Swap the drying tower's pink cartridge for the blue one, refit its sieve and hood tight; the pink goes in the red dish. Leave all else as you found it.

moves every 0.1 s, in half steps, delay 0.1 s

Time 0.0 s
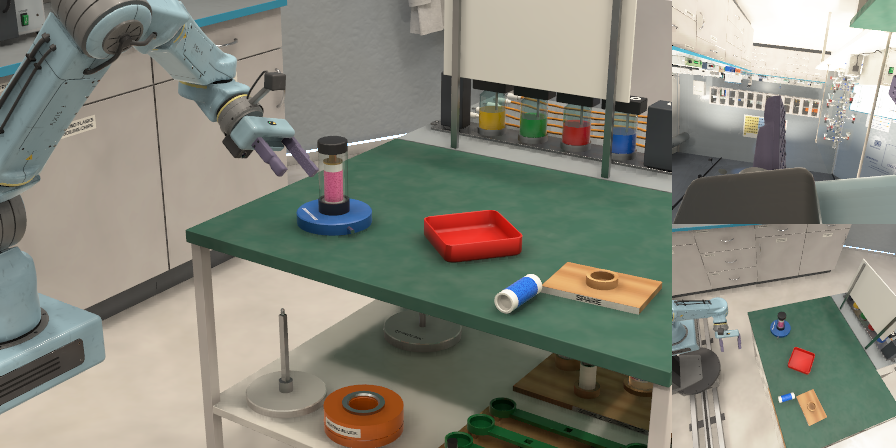C522 R477636631557557440554529579072e425569594

hold
R500496500
R500484500e500484500
R500466500e500466500
R500454500e498456499
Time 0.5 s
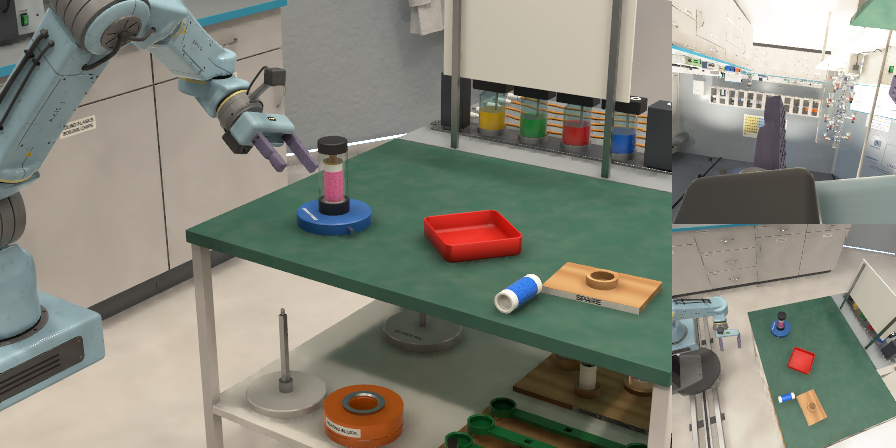C522 R477633631557557440554529579072e424567594

R500450500e494454499
R500454500e496456500
R500458500e500458500
R500458500e500458500
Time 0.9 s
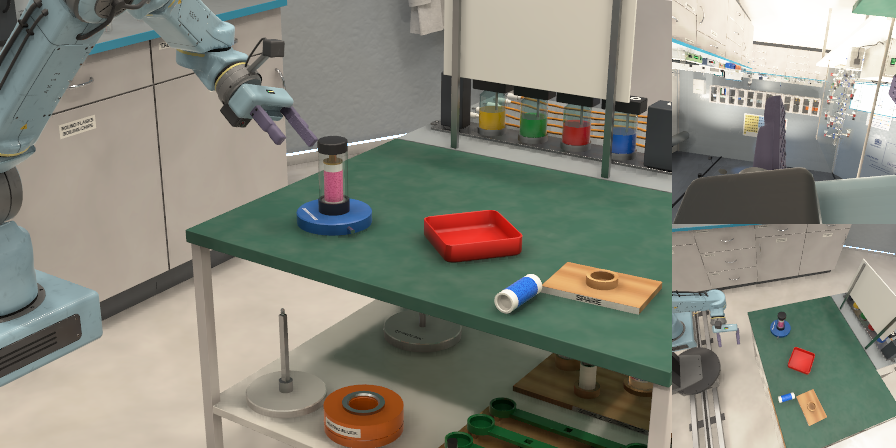C522 R477623631557557441554529579072e424557593

R500458500e500458500
R500460500e500460500
R500470500e506464501
R500484500e511476500
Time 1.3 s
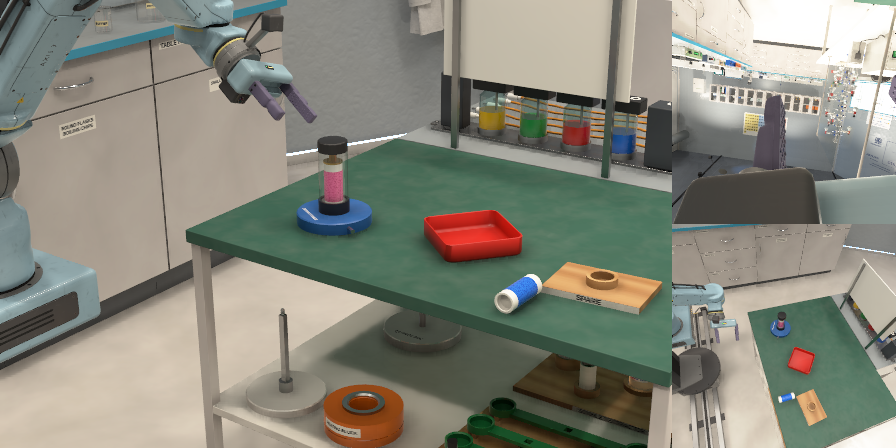C522 R477614631557557441554529579072e423548593

hold
hold
hold
hold
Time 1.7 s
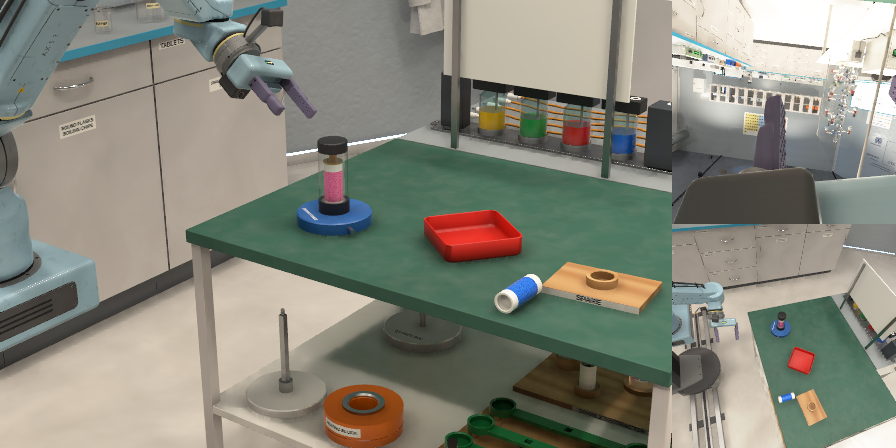C522 R477613631557557441554529579072e425546594

hold
B500495500
B500483500
B500468500
B500455500
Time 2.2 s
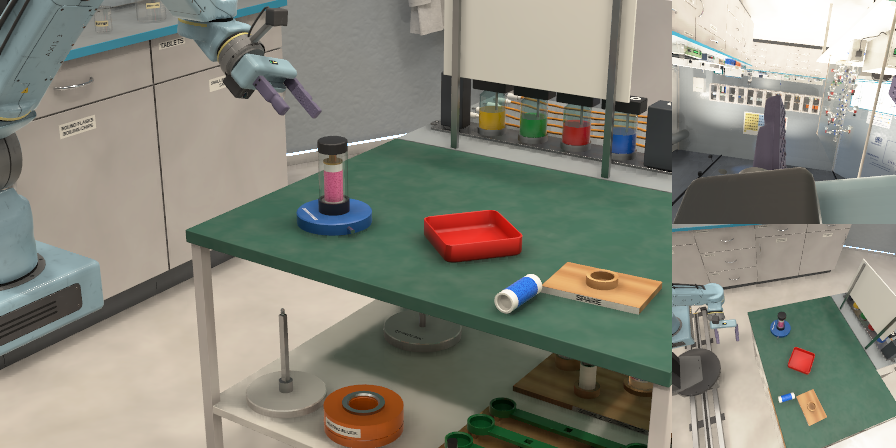C522 R480613629557556440554529579072e427545592

B500447500
B500444500
B500447500
B500454500
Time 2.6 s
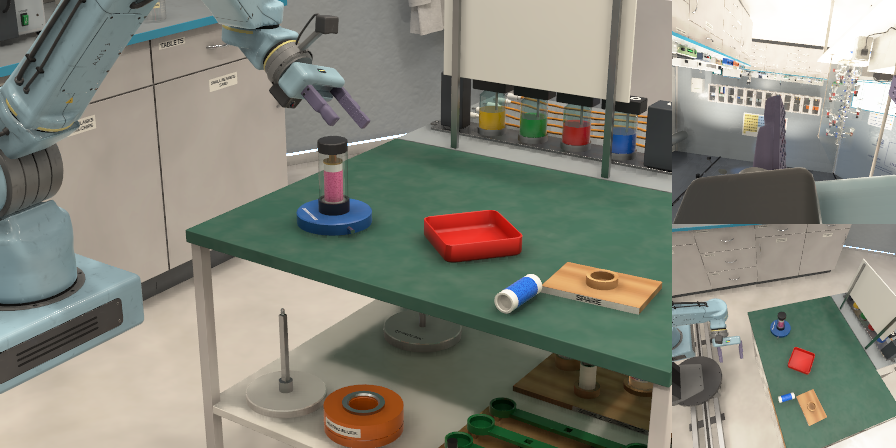C522 R498613614557557441554529579072e444545579

B500465500
B500479500
hold
hold
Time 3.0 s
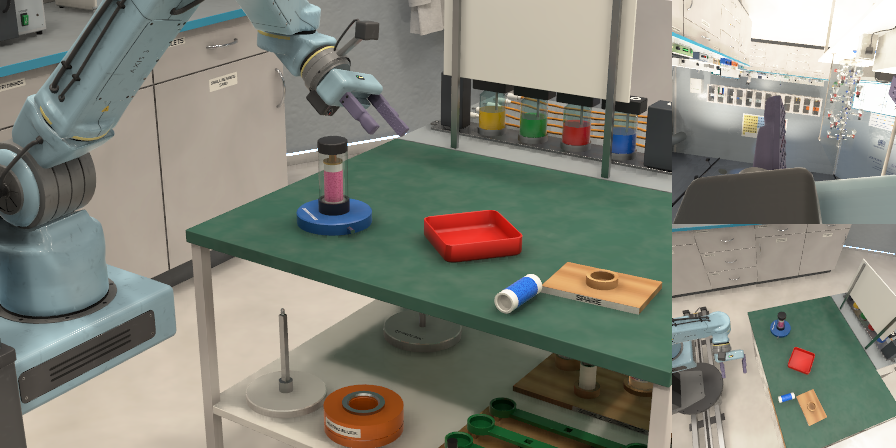C522 R509614606557557441554529579072e456545568

hold
hold
hold
hold
hold
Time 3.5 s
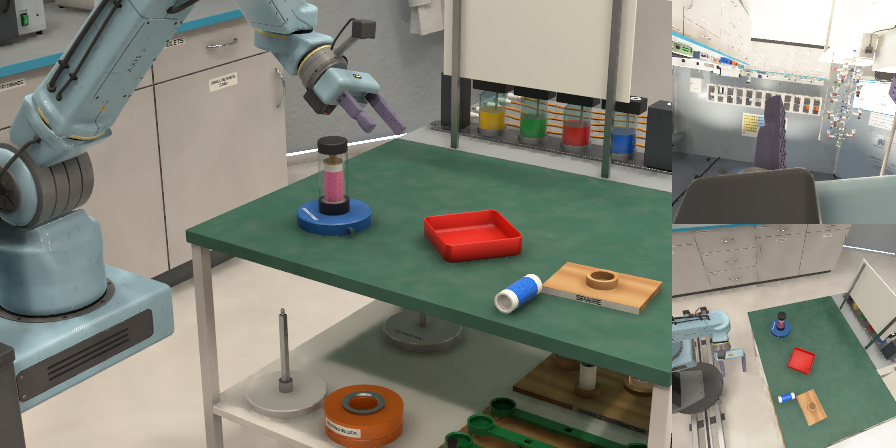C522 R508613606557557440554529579072e456545569

Re485484515
Re473472528
Re470470531
Re471472531
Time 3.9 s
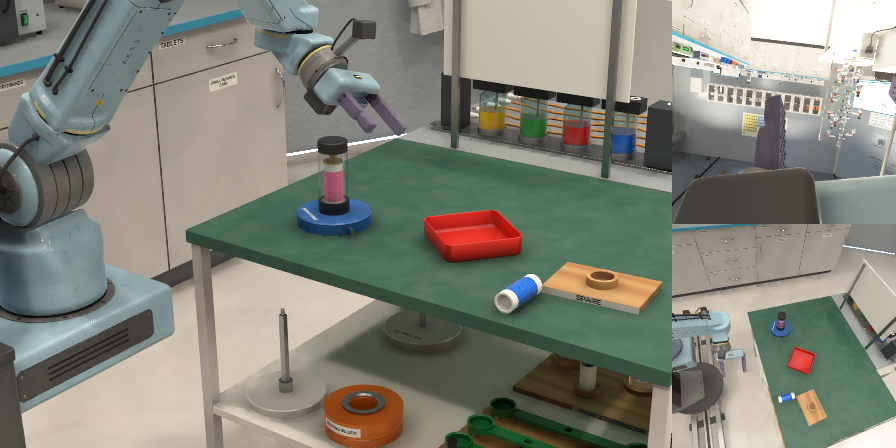C522 R508613606557557440554529579072e453542572

Re471474531
Re471476531
Re471478531
Re473478534
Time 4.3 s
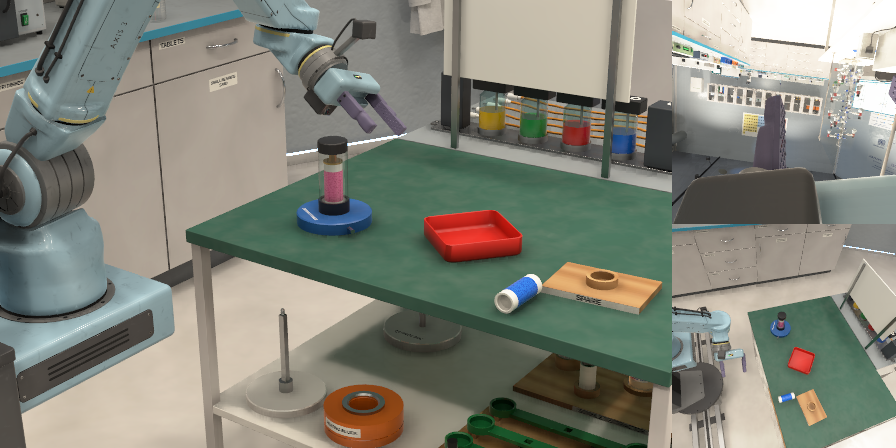C522 R508613606557557440554529579072e447537579

Re473480534
Re474482535
Re475484533
Re478486532
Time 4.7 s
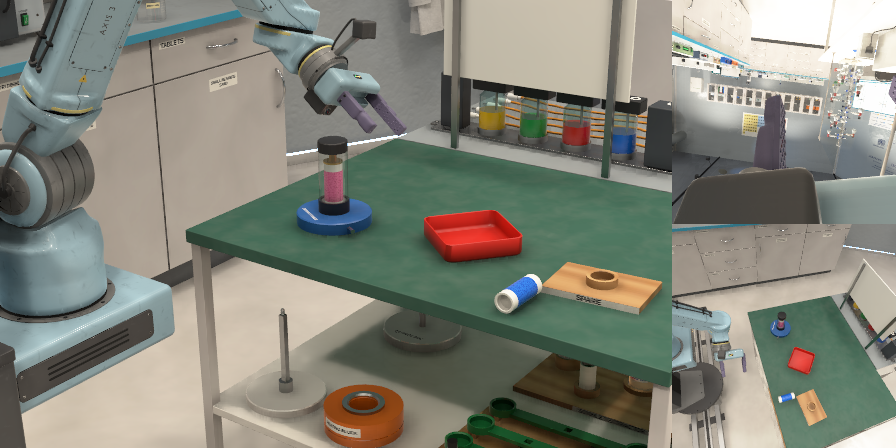C522 R508613606557557440554529579072e442533586

Re479488530
Re479488530
Re481490529
R500498500e482492527
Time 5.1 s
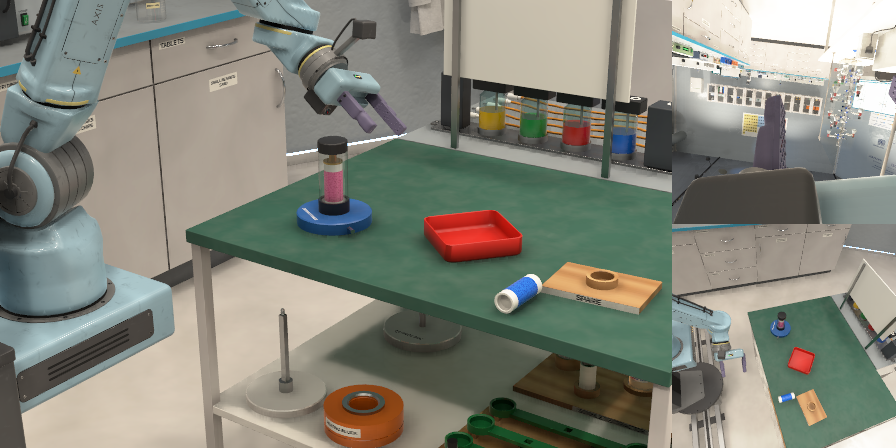C522 R508613606557557440554529579072e437530593

Re483494525
Re483494525
Re485494524
Re488496523
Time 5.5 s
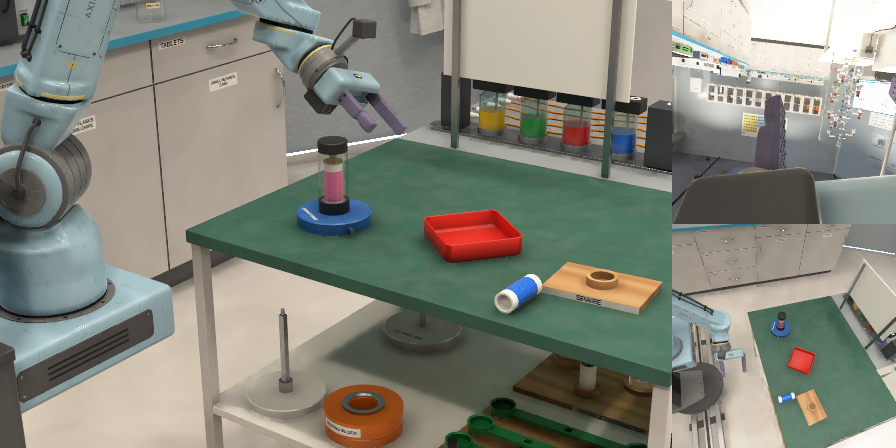C522 R508613606557557440554529579072e434528599

Re489496521
R499500502e490498519
Re490498519
Re490498519
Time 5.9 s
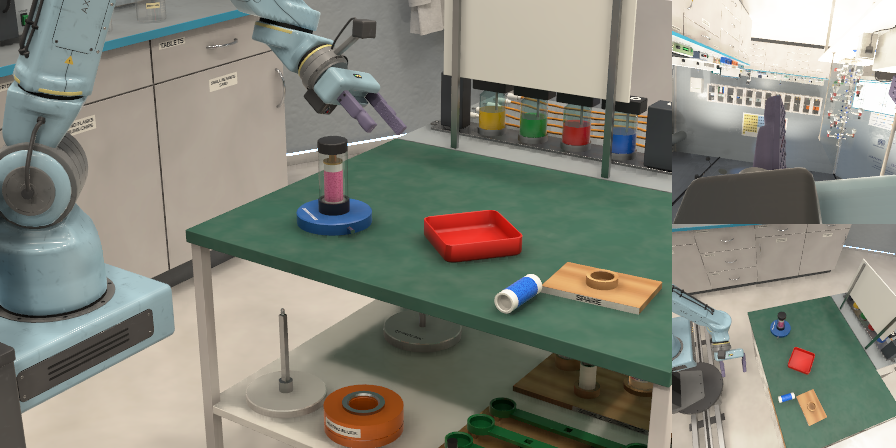C522 R508613606557557440554529579072e431528603

Re490498519
Re490498518
Re490500518
Re490500518
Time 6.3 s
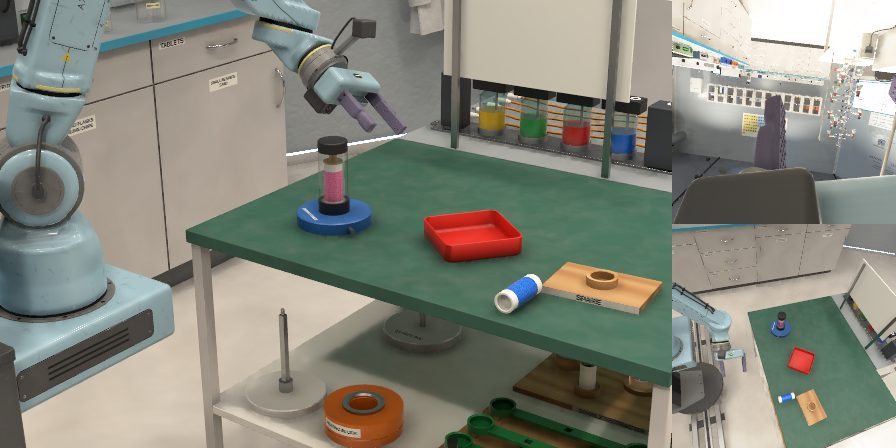C522 R508613606557557440554529579072e429527607

Re490500518
hold
Re492500518
hold
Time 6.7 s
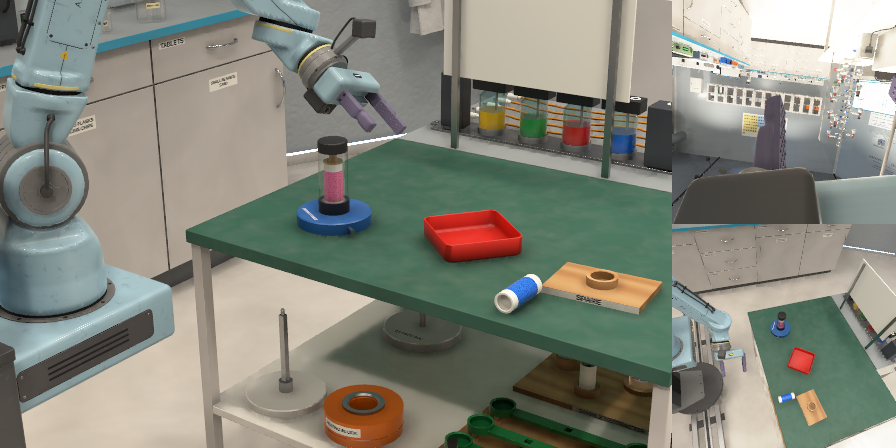C522 R508613606557557440554529579072e427527611

Re490500519
R501500498e489500521
Re491500520
Re492502518
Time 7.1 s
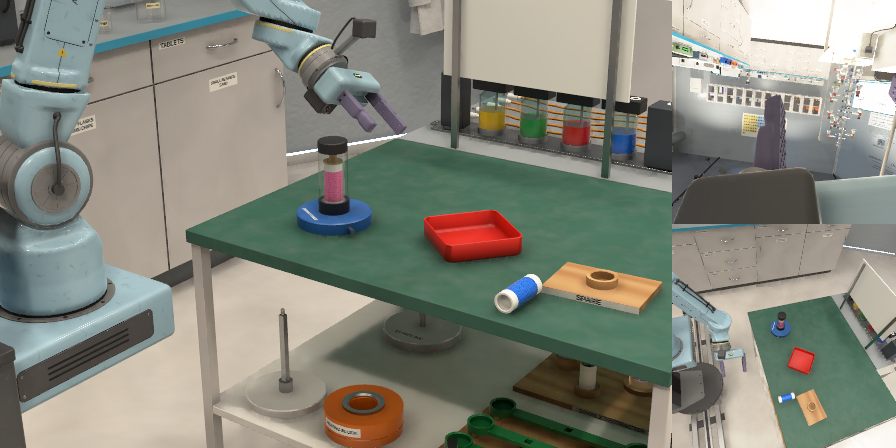C522 R508613606557557440554529579072e425527615

Re492502518
Re492502518
Re491502520
Re490502519
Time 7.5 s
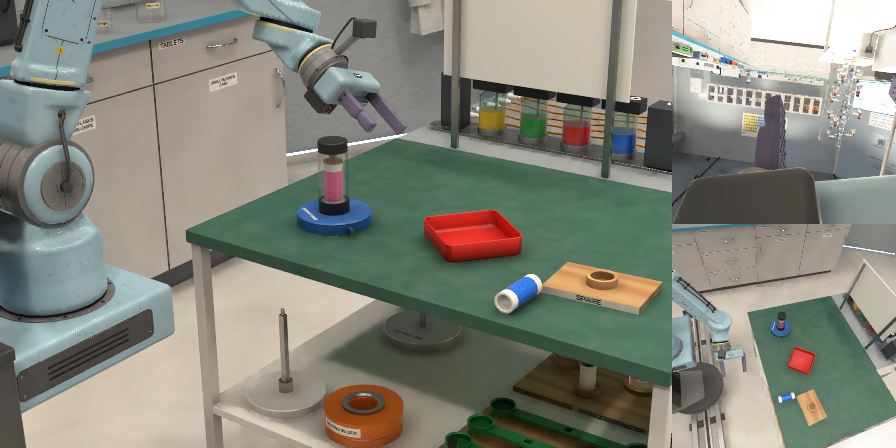C522 R508613606557557440554529579072e424527619

R499502508507504494500
R498504519516512487500
R498510536534524477500
R494514554551538467500
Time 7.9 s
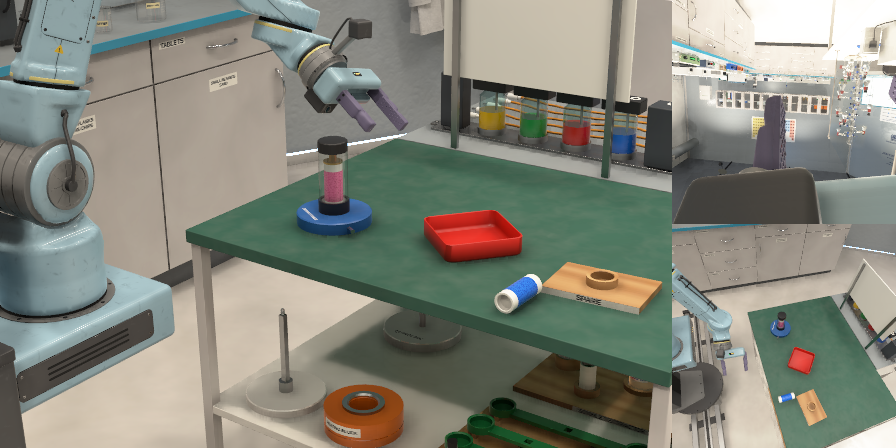C522 R508614609557558442561518577072e422528622

R493518569564550462500
R490524579571558461500
R491526583571562461500
R489526587571566461500
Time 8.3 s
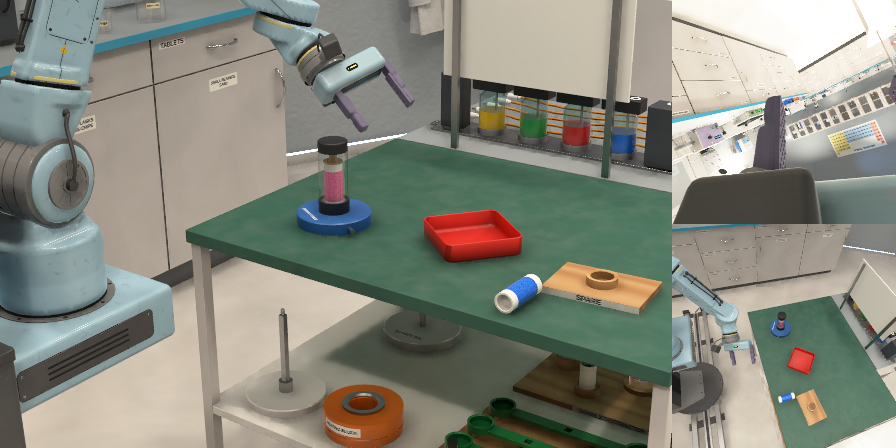C522 R506618624554568451583466544072e423529625

R490526589572568463500
R492526595573572466500
R493524597573576470500
R496524601573580472500
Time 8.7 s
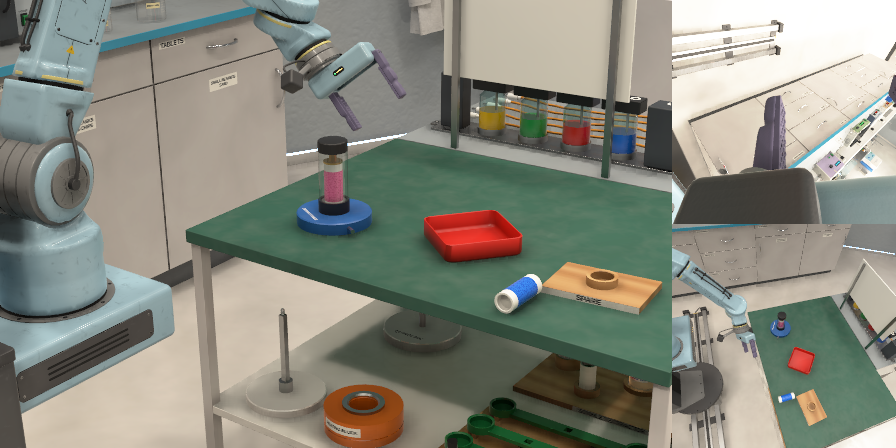C522 R505624644551578462574439474072e424531632

R497522605574584475500
R501520605572586479500
R504516602571588482500
R507514601571590487500
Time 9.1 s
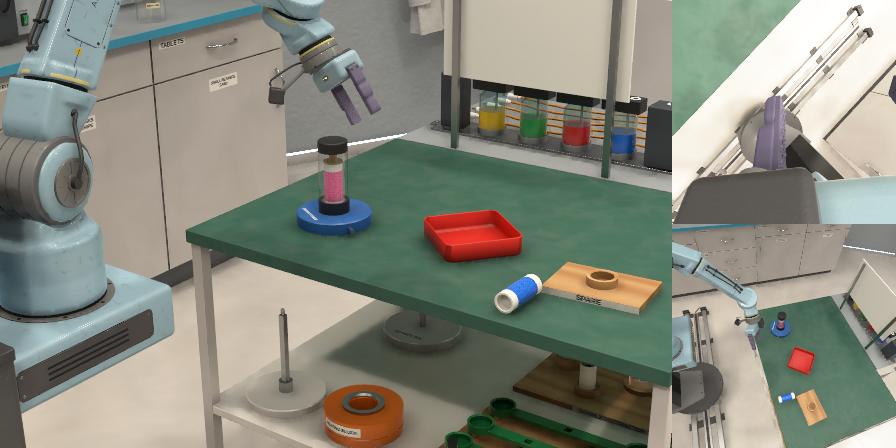C522 R505628667546586476524462411072e426536641

R508512599569592490500
R509510595568594494500
R512510590564592497500
R513510582565594501500
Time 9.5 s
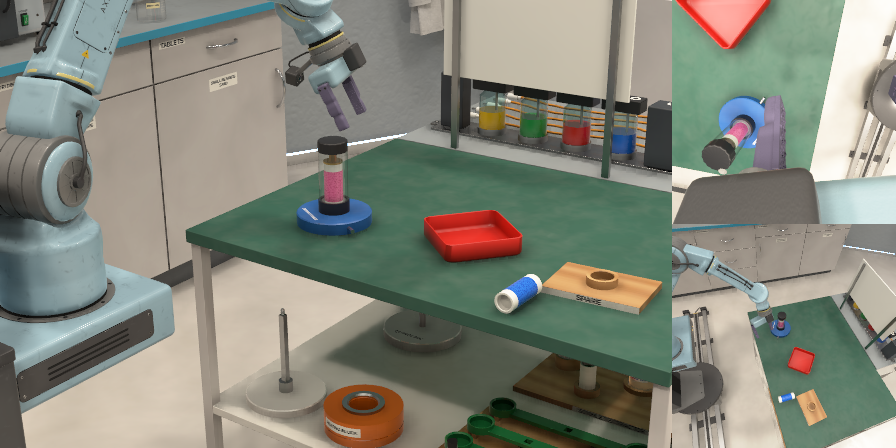C522 R507631688541591491456510411072e428542651

R511512581564596508500
R512512575563596511500
R509516571559598514500
R504520567558600518500
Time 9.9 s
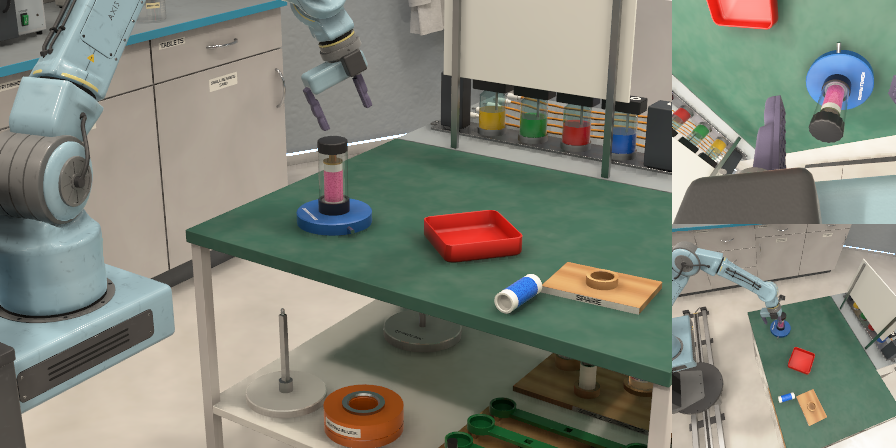C522 R509634705535593507410535474072e431549659

R499524565557598524500
R496528561555598528500
R492530560550594530500
R485530555544582530500e491534535
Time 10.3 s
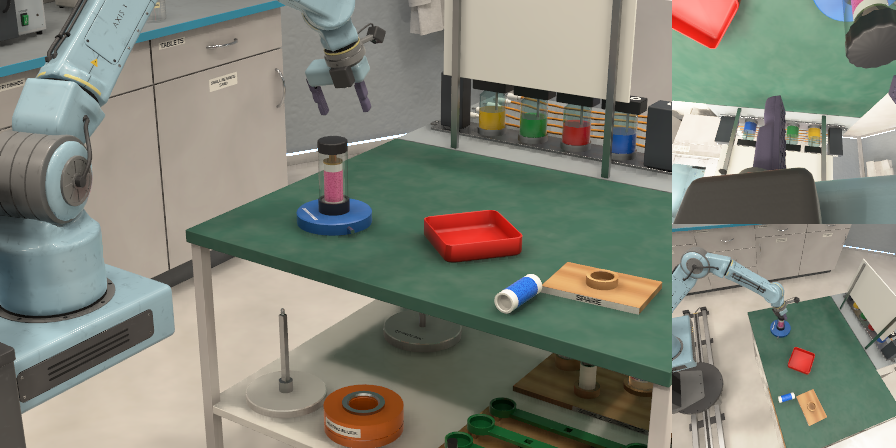C522 R509639719528593522417512554072e432557667

R486524544535566526500
R489518532524546519500
R494512519515526511500
R497504507507512505500
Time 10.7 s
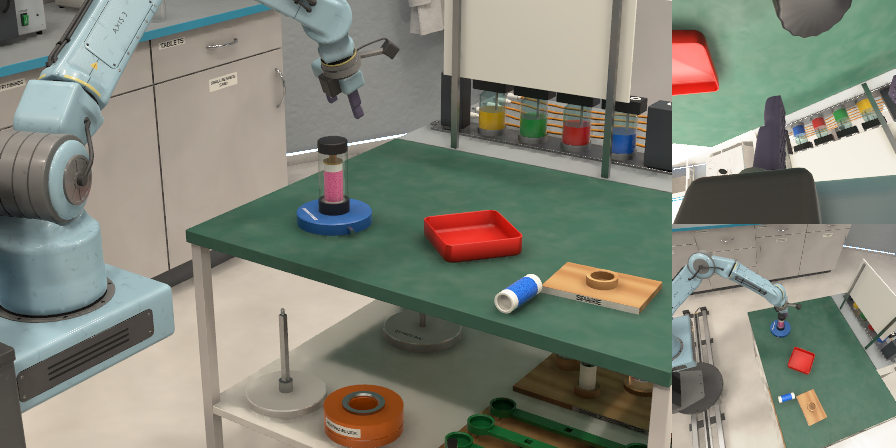C522 R506644728524592532448485584072e430563673

hold
hold
R497504497497500501500
R495506496494502504500
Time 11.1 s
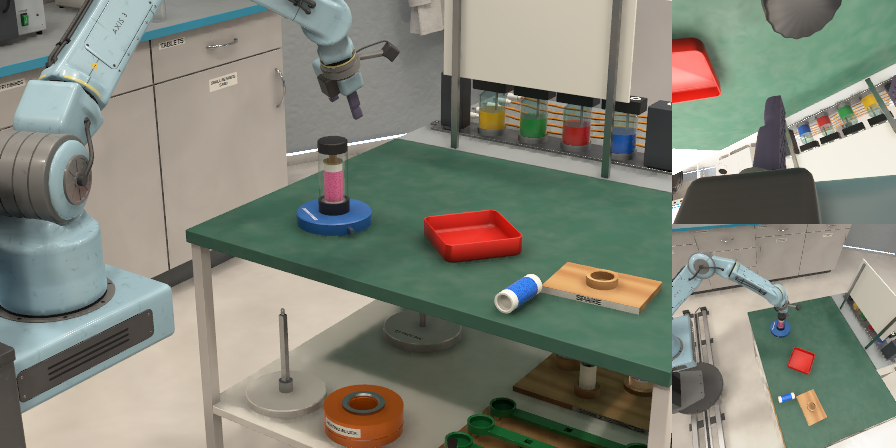C522 R506644729524591532451483586072e430564674

R490510493491506511500
R486514492487510514500
R482518490482514516500
R480520491479516519500
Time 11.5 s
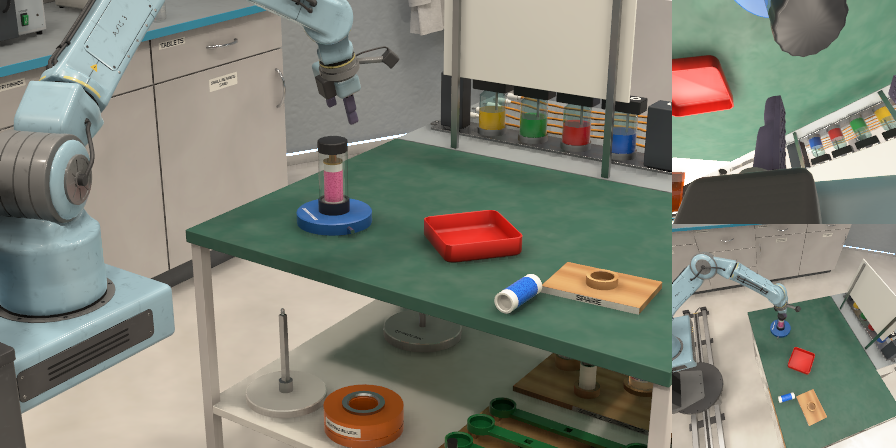C522 R503647727518595524458485589072e429566676

R479520489478516521500e496544531
R479520489479516519500e493548532
R479524493480514516500e494548530
R485530494484512513500e497548527
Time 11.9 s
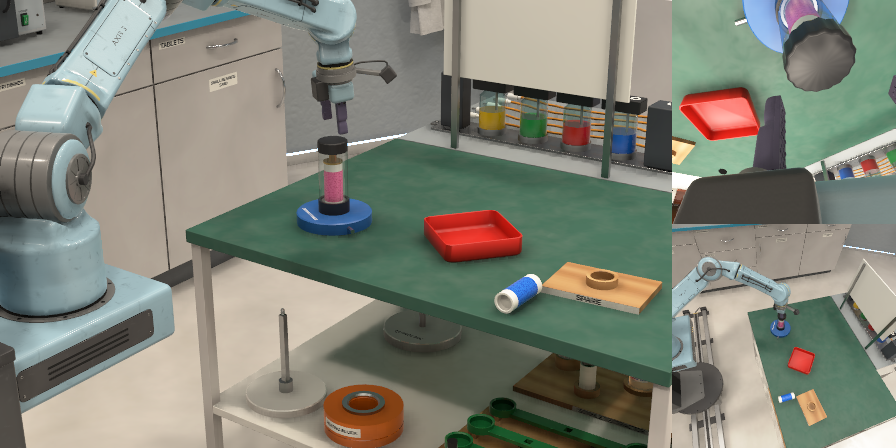C522 R499651725506600507470495595072e428575682

R491540496490508509500e496548524
R494548498495504507500
R499548497
R501544498
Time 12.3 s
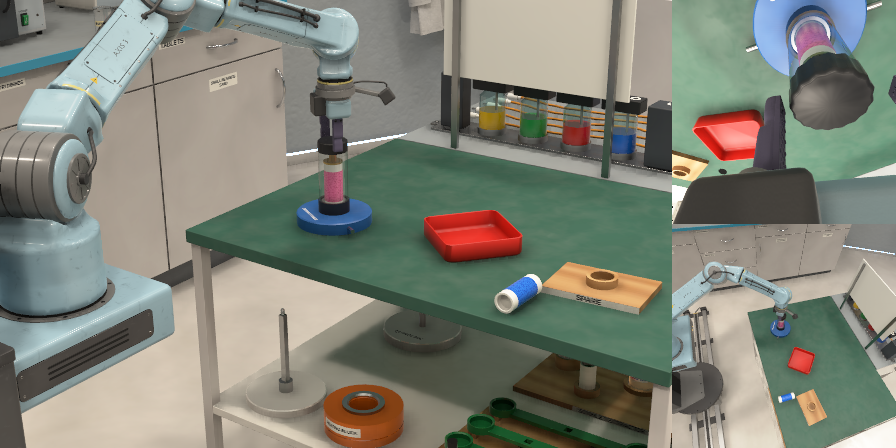C522 R497660724500600500475500597072e428585687

R500532500
R500522500
hold
R500502500
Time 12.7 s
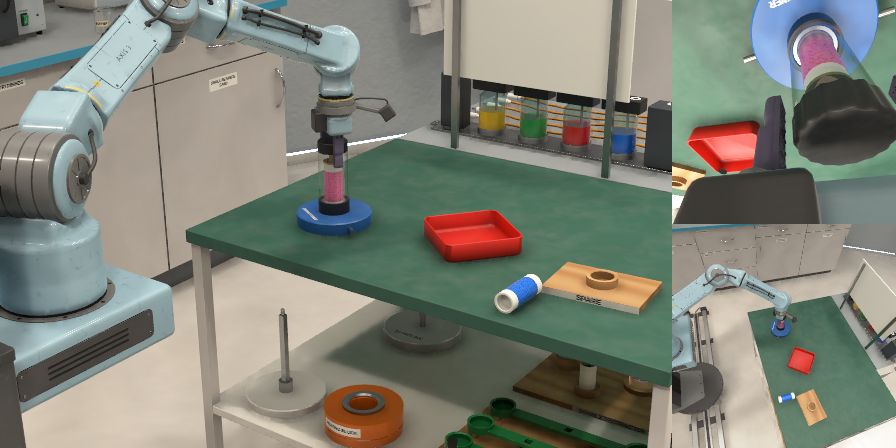C522 R497666724500600500475500597072e429588688

hold
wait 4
R499500502
hold
hold
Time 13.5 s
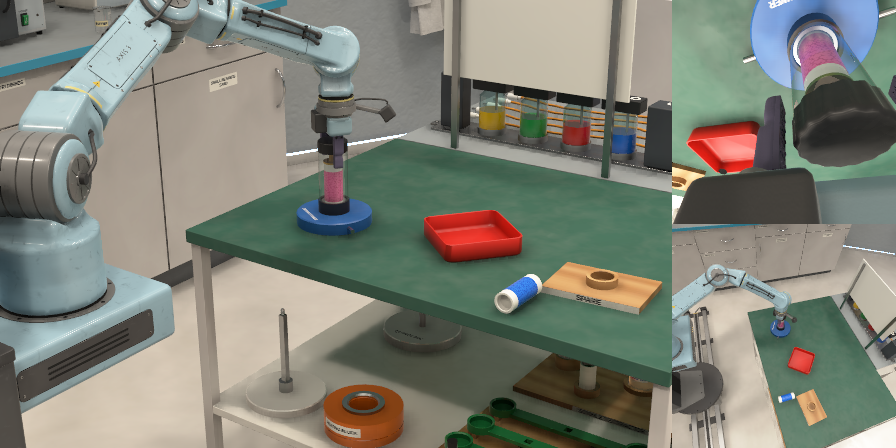C522 R497666724500600500475499597072e429588688

hold
R499498502
R499496506
R499496508
R501498507498500499460
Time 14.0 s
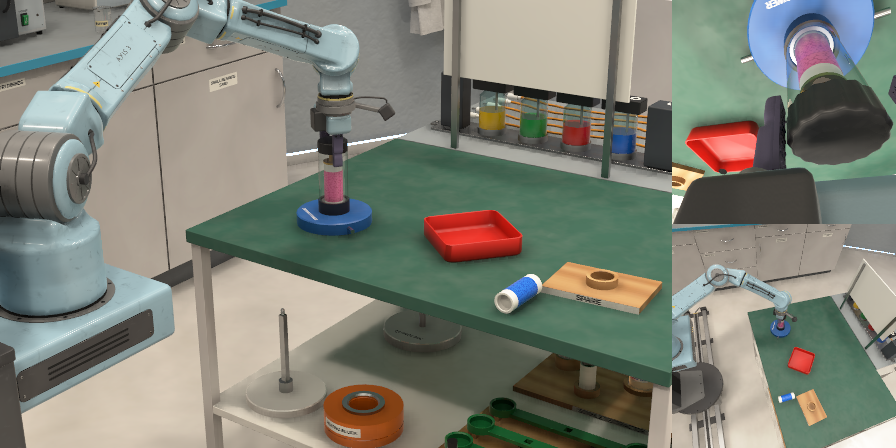C522 R497666725500600500475499597072e429589688

R501498503498500499460
R501500503500500500460
R499500502500500500460
R499500502500500500490
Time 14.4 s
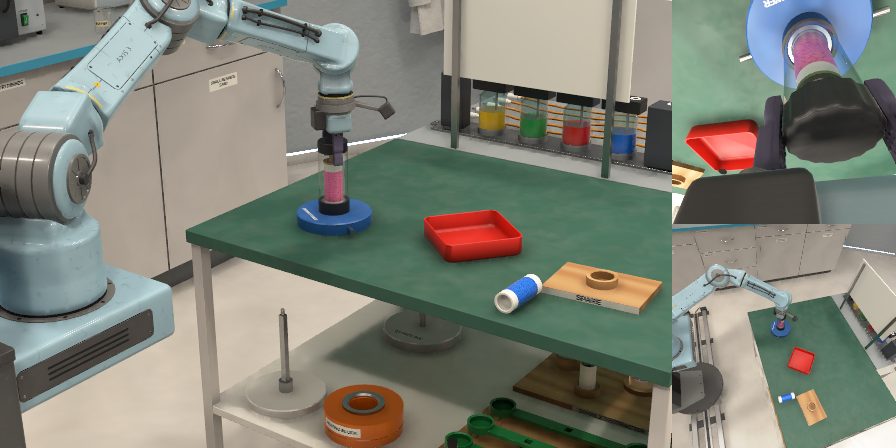C522 R497665726500600500475500597054e429589688

R500500500500500500490
R500500500500498500490
R502500501500492500500
R506500502500480500500
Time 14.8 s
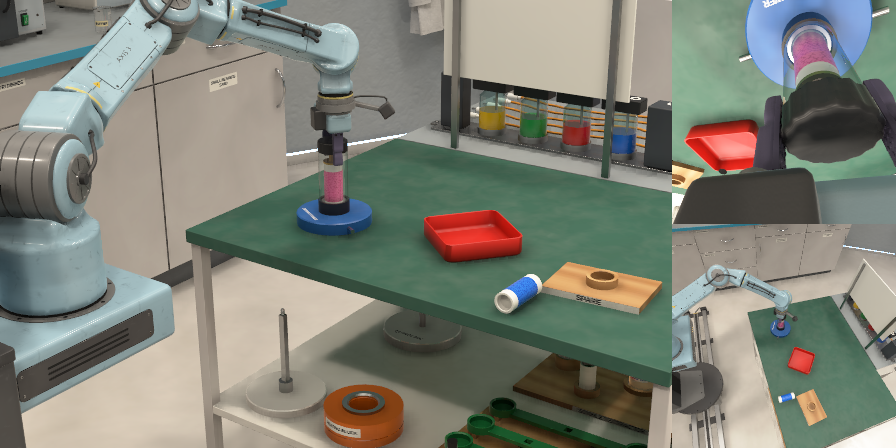C522 R497665726500600500475500597053e429589688

R509500504500460500500
R512500507500440500500
R515500511500420500500
R515500515500404500500
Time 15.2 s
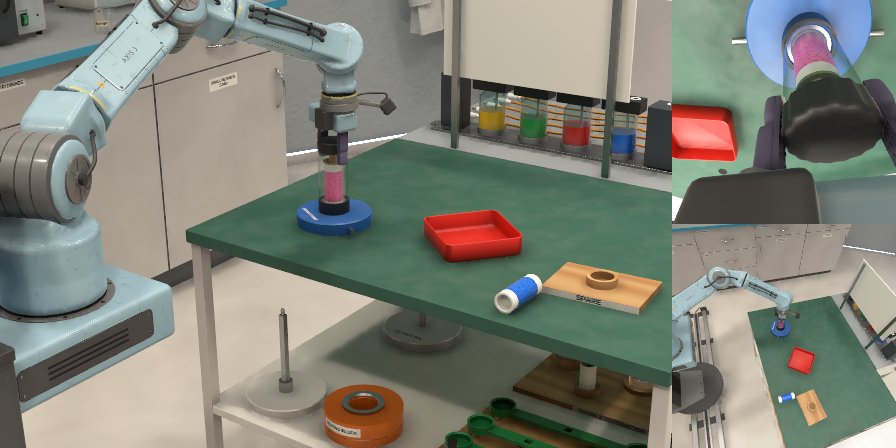C522 R499665727500600500444500583053e432589687

R514500519500396500500
R510500522500388500500
R505500524500386500500
R501500524500386500500
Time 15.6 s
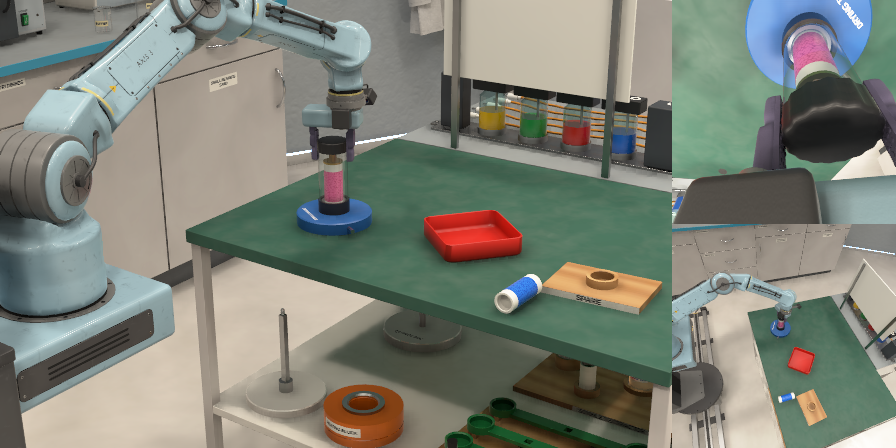C522 R501665731500600500401500517053e440589684

R494500524500386500500
R491500522500384500500
R485500520500384500500
R483500514500384500500
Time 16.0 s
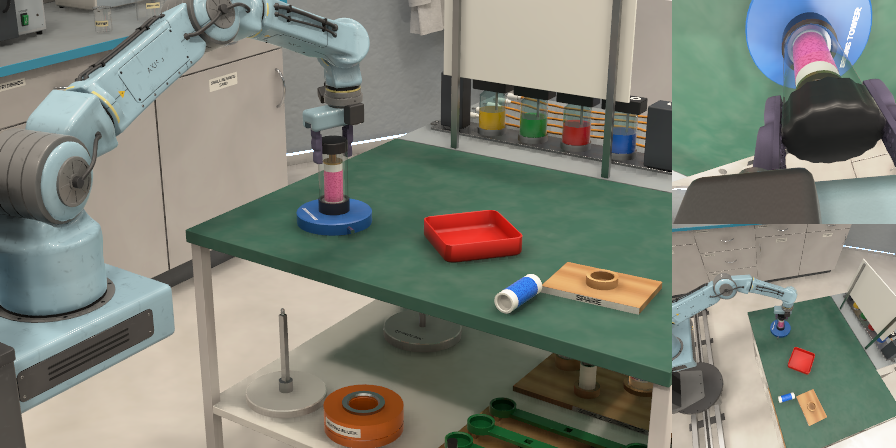C522 R500665737500600500422500437053e445590681

R478500510500382500500
R478500506500384500500
R478500500500386500500
R479500493500386500500
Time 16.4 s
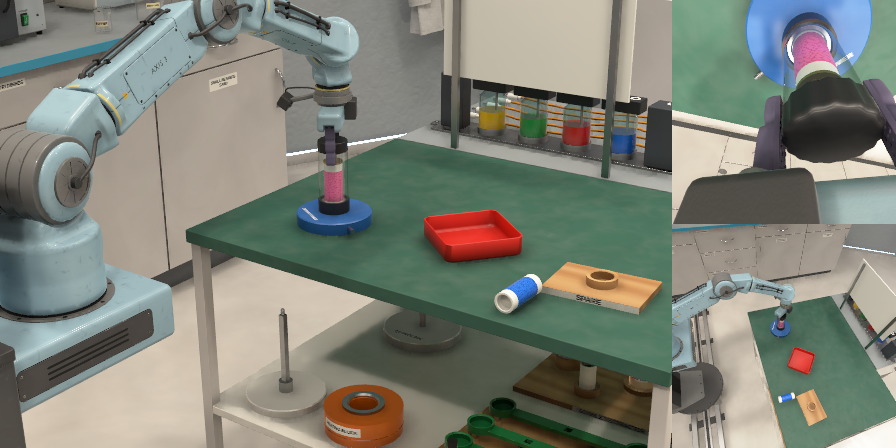C522 R495665739500600500498500400053e446588680

R479500489498382499500
R483500484498384499500
R487500479498384499500
R490500476498384499500
